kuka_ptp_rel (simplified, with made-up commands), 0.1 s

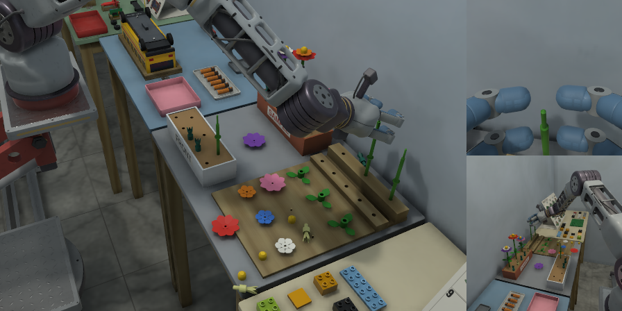R joints 56 57 72 82 56 -30, 892 -537 190, 89 16 -44, 17 -99 -1, 18, tips 18 -17 130, 18 17 130, -18 17 131, -18 -17 131. Torso joints 408. Base. Camera 282 -1105 734, 33 69 -64, 90 -43 0

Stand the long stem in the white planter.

PTP_REL {A1 -0.04, A2 0.07, A3 -0.08, A4 0.02, A5 -0.03, A6 0.02}
GRIP(18.5)
